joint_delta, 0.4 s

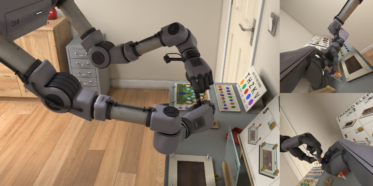R joints 39 -8 44 86 -57 -30, 638 73 193, -13 96 -26, 93 21 29, 8, tips 15 35 124, 21 58 125, 5 58 125, -12 43 56, -28 40 51. L joints 31 -5 85 42 -80 -64, 633 84 214, 30 -24 -92, -33 88 -34, 5, tips 14 -32 108, 22 -59 110, 5 -44 68, -11 -40 61, -27 -38 55. Torso joints 632. Base. Camera 705 -779 712, -27 83 -49, 96 29 -3

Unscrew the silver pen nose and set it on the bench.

R500500501499500501492t505534483i499482492m500479487r500499500l500500500 L668498259526281067504t500503500i500498500m500500501r500500501l500500500 B500500500
